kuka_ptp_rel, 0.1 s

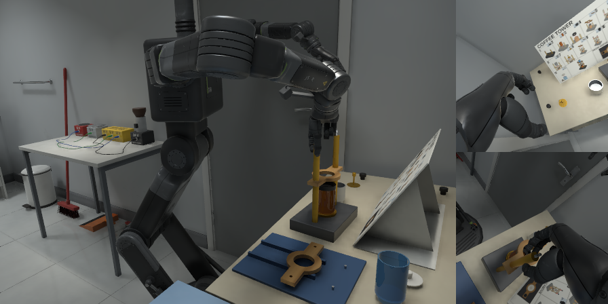R joints 98 51 -109 105 122 -50 -55, 401 -138 260, 0 0 -100, -7 100 0, 24, tips 15 27 124, 24 67 126, 6 66 125, -10 40 66, -21 39 59. L joints -30 118 37 115 96 -49 28, 449 288 417, 0 0 -100, -95 30 0, 70, tips 15 -4 124, 24 -89 126, 6 -90 126, -10 -40 66, -22 -39 59. Torso joints 375. Base. Camera 370 -1037 503, -23 94 -27, 97 23 -5

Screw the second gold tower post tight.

R: GRIP(16.7)
R: SET_thumb({thumb_x 0.0, thumb_y 2.0, thumb_z 0.5})
R: SET_index({index_x 0.0, index_y -3.0, index_z 0.0})
R: SET_middle({middle_x 0.0, middle_y -2.0, middle_z 0.5})
L: GRIP(70.5)
